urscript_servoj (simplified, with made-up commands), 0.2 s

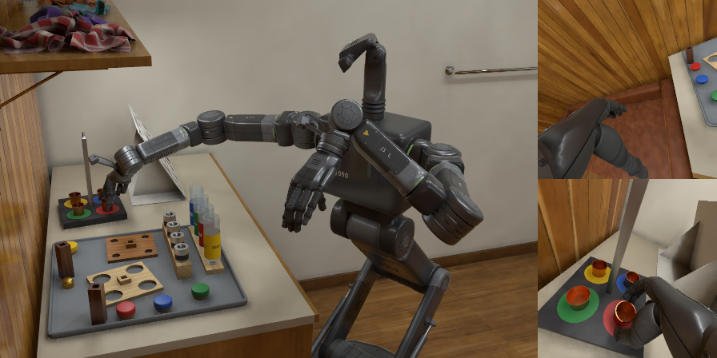R joints 78 71 -84 63 48 -82 125, 452 -723 871, 26 -17 -95, -50 -87 1, 53, tips 15 13 124, 24 81 126, 6 81 125, -10 41 63, -22 40 56. L joints 93 34 -52 105 63 -110 56, 499 148 1135, -1 0 -100, -100 0 1, 96, tips 15 12 123, 21 -106 124, 4 -106 125, -13 -107 122, -28 -104 102. Torso joints 262. Base. Camera 1366 825 1665, -69 -62 -38, -68 74 1
right: servoj([1.3629, 1.2441, -1.4735, 1.0959, 0.8365, -1.4236, 2.1753])
right: rq_move(115)
right: set_thumb([0.015, 0.013, 0.124])
right: set_index([0.024, 0.081, 0.126])
right: set_middle([0.006, 0.081, 0.125])
right: set_ring([-0.010, 0.041, 0.063])
right: set_little([-0.022, 0.040, 0.056])
left: servoj([1.6266, 0.5901, -0.9062, 1.8317, 1.0948, -1.9246, 0.9749])
left: rq_move(0)
left: set_thumb([0.015, 0.012, 0.123])
left: set_index([0.021, -0.106, 0.124])
left: set_middle([0.004, -0.106, 0.125])
left: set_ring([-0.013, -0.107, 0.122])
left: set_little([-0.028, -0.104, 0.102])
set_torso([0.262])
set_base([0.000, 0.000, 0.0000])

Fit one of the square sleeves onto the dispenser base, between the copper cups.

right: servoj([1.3971, 1.2595, -1.4557, 1.1281, 0.8276, -1.4622, 2.1407])
right: rq_move(124)
right: set_thumb([0.015, 0.014, 0.124])
right: set_index([0.024, 0.079, 0.126])
right: set_middle([0.006, 0.078, 0.125])
right: set_ring([-0.010, 0.041, 0.065])
right: set_little([-0.022, 0.040, 0.057])
set_base([0.000, 0.000, -0.0006])
